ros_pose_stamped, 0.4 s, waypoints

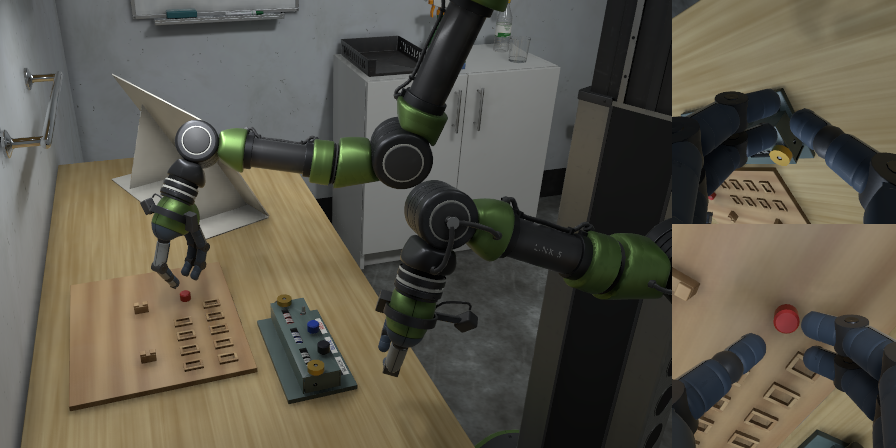R 508 -498 63, 0 0 -100, -96 -29 0, 21, tips 0 -20 146, 12 19 147, -12 19 146. L 420 -60 114, -15 -39 -91, 75 55 -36, 6, tips 0 12 145, 12 -11 146, -12 -11 147. Base. Camera 963 460 710, -57 -67 -47, -77 64 1
right_pose: {position: {x: 0.5083, y: -0.4982, z: 0.0630}, orientation: {x: 0.802, y: -0.597, z: -0.001, w: 0.001}}
right_gripper: {position: 0.0215}
right_thumb: {thumb_x: 0.0000, thumb_y: -0.0198, thumb_z: 0.1457}
right_index: {index_x: 0.0115, index_y: 0.0188, index_z: 0.1466}
right_middle: {middle_x: -0.0115, middle_y: 0.0188, middle_z: 0.1464}
left_pose: {position: {x: 0.4196, y: -0.0599, z: 0.1137}, orientation: {x: 0.424, y: 0.880, z: -0.214, w: 0.016}}
left_gripper: {position: 0.0062}
left_thumb: {thumb_x: 0.0000, thumb_y: 0.0124, thumb_z: 0.1453}
left_index: {index_x: 0.0115, index_y: -0.0109, index_z: 0.1464}
left_middle: {middle_x: -0.0115, middle_y: -0.0108, middle_z: 0.1465}
base: {forward: 0.0000, left: 0.0000, turn_left: 0.000}

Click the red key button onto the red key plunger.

right_pose: {position: {x: 0.5088, y: -0.4969, z: 0.0318}, orientation: {x: 0.802, y: -0.597, z: -0.001, w: 0.001}}
right_thumb: {thumb_x: 0.0000, thumb_y: -0.0197, thumb_z: 0.1458}
right_index: {index_x: 0.0115, index_y: 0.0190, index_z: 0.1466}
right_middle: {middle_x: -0.0115, middle_y: 0.0189, middle_z: 0.1464}
left_pose: {position: {x: 0.4195, y: -0.0598, z: 0.1137}, orientation: {x: 0.424, y: 0.880, z: -0.214, w: 0.016}}
left_gripper: {position: 0.0059}
left_thumb: {thumb_x: 0.0000, thumb_y: 0.0126, thumb_z: 0.1454}
left_index: {index_x: 0.0115, index_y: -0.0108, index_z: 0.1457}
left_middle: {middle_x: -0.0115, middle_y: -0.0102, middle_z: 0.1458}
base: {forward: -0.0001, left: -0.0001, turn_left: 0.000}
